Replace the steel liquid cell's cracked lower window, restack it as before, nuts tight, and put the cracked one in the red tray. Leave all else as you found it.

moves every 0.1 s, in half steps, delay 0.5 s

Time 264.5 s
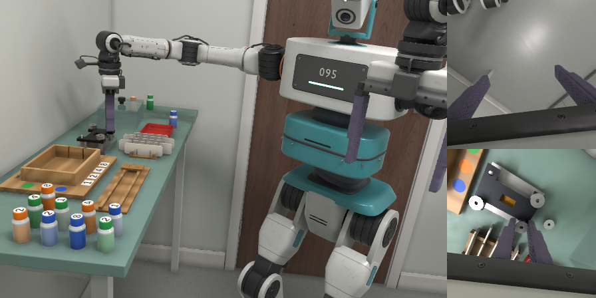C520 R419599553500600500480500598023e475539603 L574558401500600500574500432128e647493421

R502500498500612500500 Le500506496
R502500498500614500500
R502500498500606500510
R500500498500564500500
R500500498500522500500
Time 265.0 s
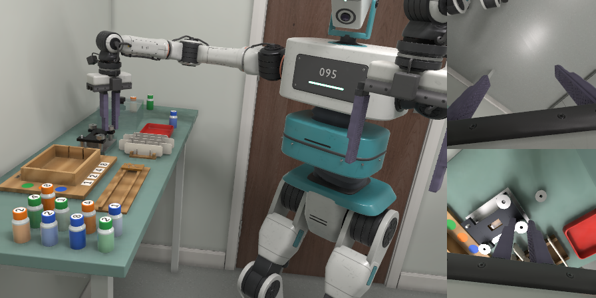C520 R419599554500600500578500563023e475540603 L574558401500600500574500432128e647493421

hold
R500500500500492500500
R500500500500450500500
R500500500500406500500
R500500500500386500500
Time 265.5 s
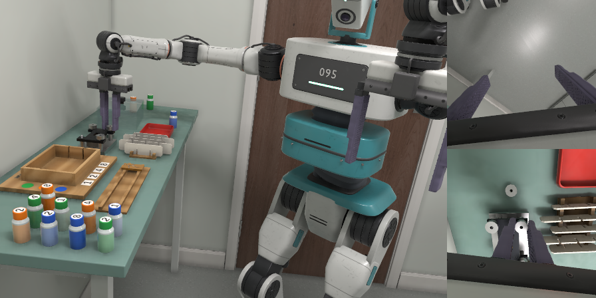C520 R419599553500600500597500476031e475539603 L574558402500600500574500432128e647493421

R500500502500384500500
R500500502500384500500
R500500500500384500500
R500500500500382500500
R500500500500382500500e498494502
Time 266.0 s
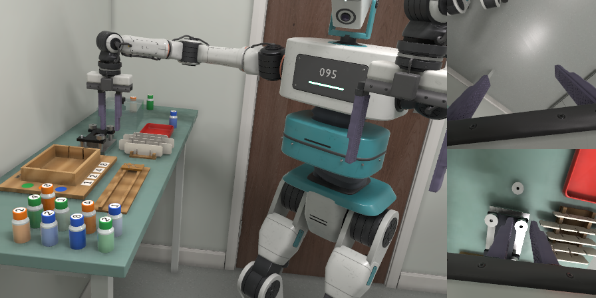C520 R419599553500600500599500511033e475539603 L574558401500600500574500432128e647493421

R500500500500384500500
R500498500500384500500
R500500500500384500500
R500500500500384500500
R500500500500384500500
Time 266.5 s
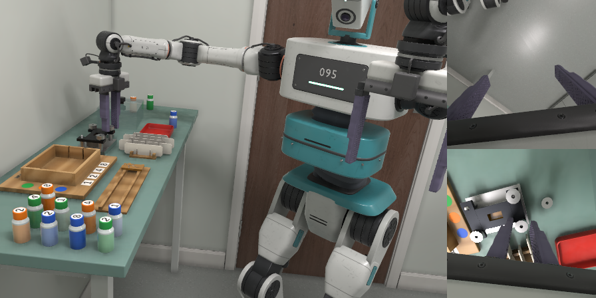C520 R419599553500600500533500594033e475540603 L574558401500600500574500432128e647493421

R500500500500384500500
R500500500500382498500
R500500500500382498500
R500500500500384500500
R500500500500384500500
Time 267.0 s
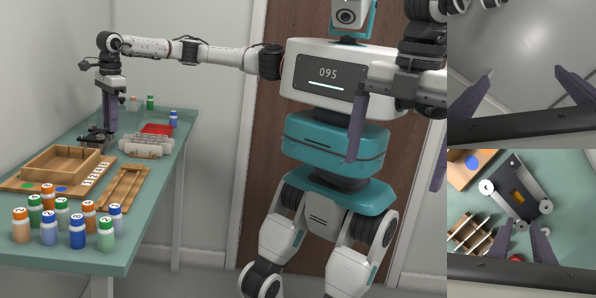C520 R419599553500600500430500571033e475539603 L574558401500600500574500432128e647493421

R500500500500384500500
R500500500500384498500e498494502
R500500500500384498500
R500500500498386500500
R500502500500400500500
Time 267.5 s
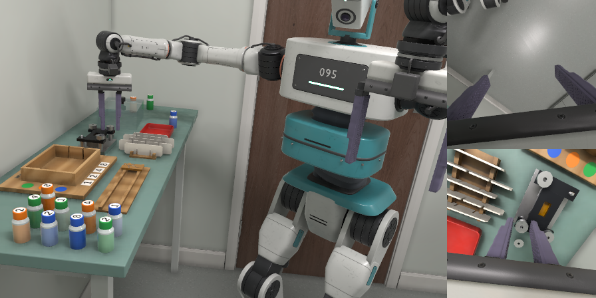C520 R419599553500600500405500467033e475540603 L574558401500600500574500432128e647493421

R498500500500422500467
R500500500500454500500
R500500500500482500500
hold
hold
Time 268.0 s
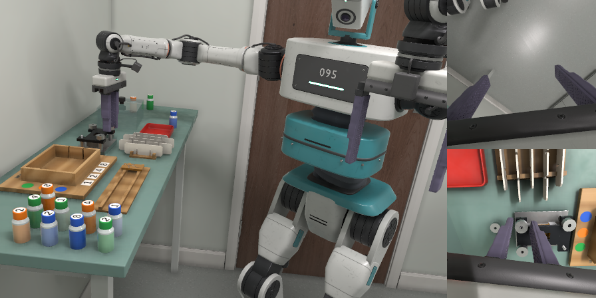C520 R419599553500600500477500403033e475539603 L574558401500600500574500432128e647493421

hold
hold
hold
R500500500500548500500
R500500500500598500500
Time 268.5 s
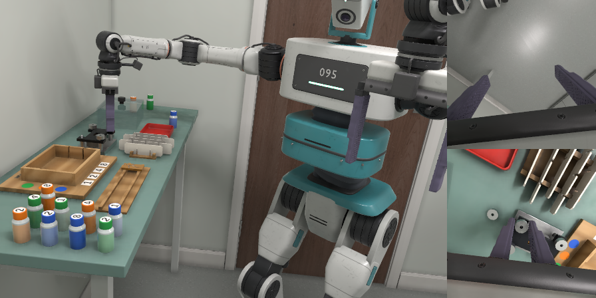C520 R419599553500600500526500404024e475539603 L574558401500600500574500432128e647493421

R500500500500612500500
R500500500500612500500
R500500500502614500500
R500500500502614500500
R500500500500614500500
R500500500500614500500e500494504
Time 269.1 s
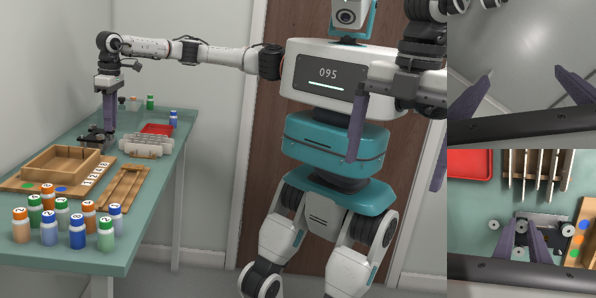C520 R419599553500600500479500402023e475539603 L574558401500600500574500432128e647493421

R500500500500614500500
R500500500500614500500
R502500500500614500500
R502500500500612500500
R502500500500612500500
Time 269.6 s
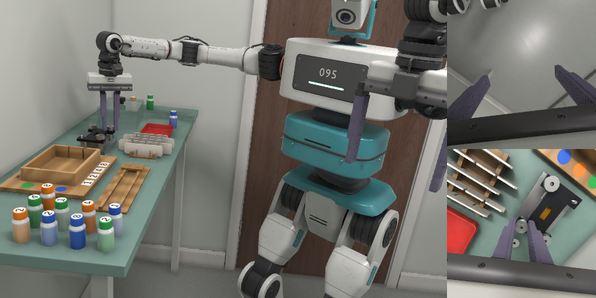C520 R419599553500600500404500473023e475540603 L574558401500600500574500432128e647493421

R502500500500614500500
R502500500500614500500
R502500500500614500500
R502500500500614500500
R502500500500612500500
